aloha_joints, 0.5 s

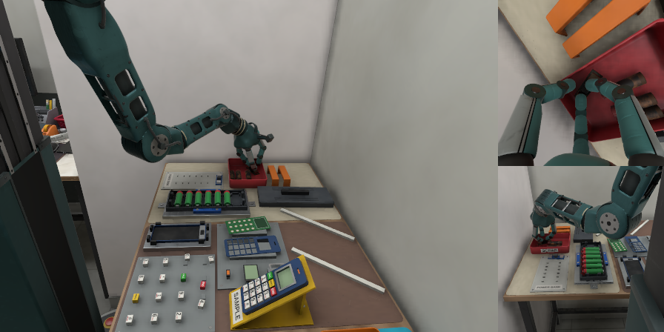R joints -47 13 83 -32 -44 -142, 470 331 23, 32 13 -94, -87 -35 -34, 18, tips 0 -19 152, 15 8 153, -15 9 153. Torso joints 742. Base. Camera 280 -575 496, 17 87 -46, 99 -16 5
[-0.826, 0.232, 1.453, -0.566, -0.766, -2.477, 0.12, 0.000, -0.019, 0.152, 0.015, 0.008, 0.153, -0.015, 0.009, 0.153, 0.742, 0.000, 0.000, 0.000]

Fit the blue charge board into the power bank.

[-0.853, 0.207, 1.578, -0.587, -0.885, -2.470, 0.31, 0.000, -0.034, 0.152, 0.029, 0.017, 0.152, -0.029, 0.017, 0.152, 0.742, 0.000, 0.000, 0.000]
